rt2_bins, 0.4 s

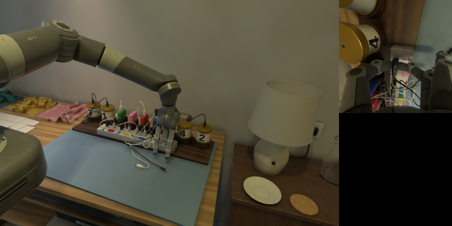R 712 -146 82, 22 3 -97, -97 -1 -22, 9, tips 0 -20 159, 30 110 169, 0 13 159, -30 102 172. Base. Camera -74 -423 627, 84 30 -45, 35 -93 4

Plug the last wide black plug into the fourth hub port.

0 128 117 143 128 128 128 216 128 119 131 128 133 124 128 142 133 128 137 122 128 128 128
